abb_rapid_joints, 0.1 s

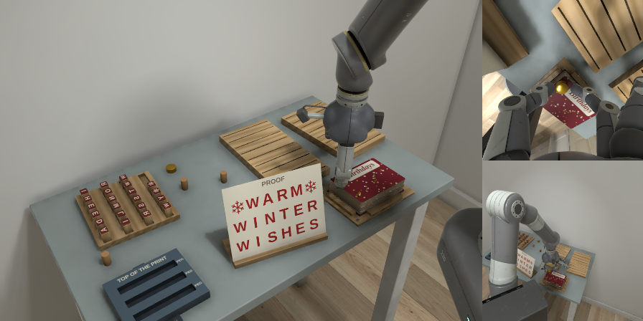R joints 32 16 -26 131 2 41 19, 278 -328 69, 0 0 -100, -14 -99 0, 30, tips 0 -27 176, 30 124 157, 0 26 178, -30 124 157. Torso joints 698. Base. Camera 445 464 692, 5 -80 -60, -100 -4 -2
MoveAbsJ [32.5,16.5,-26.1,130.5,2.2,40.7,19.3], vmax, fine, tool0;
g_MoveTo 29.5;
Set_thumb [0.0,-27.2,175.8];
Set_index [30.3,124.4,157.3];
Set_middle [0.0,25.6,177.7];
Set_ring [-30.3,124.5,157.2];
Set_torso [698.3];
Set_base [0.0,0.0,0.0];

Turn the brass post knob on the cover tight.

MoveAbsJ [37.4,15.9,-20.8,130.5,-0.4,40.5,-2.8], vmax, fine, tool0;
g_MoveTo 29.7;
Set_thumb [0.0,-27.0,175.7];
Set_index [30.3,125.0,157.3];
Set_middle [0.0,25.0,177.6];
Set_ring [-30.3,125.0,156.6];
Set_base [0.2,0.0,0.0];
